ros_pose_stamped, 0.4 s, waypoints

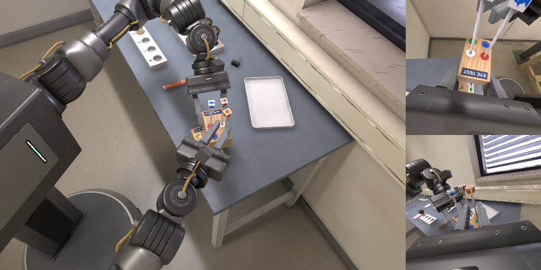R 505 306 298, 5 100 -5, 100 -5 0, 18. L 454 376 222, 45 -60 -66, -80 -60 0, 60. Camera 638 -81 892, -23 49 -84, 91 42 0
right_pose: {position: {x: 0.5047, y: 0.3060, z: 0.2983}, orientation: {x: -0.527, y: -0.500, z: -0.499, w: 0.474}}
right_gripper: {position: 0.0176}
left_pose: {position: {x: 0.4538, y: 0.3760, z: 0.2221}, orientation: {x: 0.815, y: -0.408, z: 0.368, w: 0.183}}
left_gripper: {position: 0.0597}

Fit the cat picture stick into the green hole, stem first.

right_pose: {position: {x: 0.5022, y: 0.2375, z: 0.3004}, orientation: {x: -0.526, y: -0.500, z: -0.498, w: 0.475}}
left_pose: {position: {x: 0.4657, y: 0.4247, z: 0.2257}, orientation: {x: 0.851, y: -0.324, z: 0.386, w: 0.146}}
left_gripper: {position: 0.0498}
